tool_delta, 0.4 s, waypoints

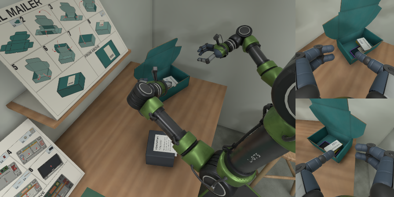R 257 561 889, -86 45 23, 23 -6 97, 46, tips 0 -32 129, 12 31 131, -12 31 131. L 15 562 682, -10 45 88, 99 6 8, 45, tips 0 32 130, 12 -31 131, -12 -31 131. Camera 740, -1 70 71, 100 1 0

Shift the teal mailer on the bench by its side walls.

R491497522491491511495t500503499i500498499m500498499 L492503522507492489495t500497499i500502499m500502499
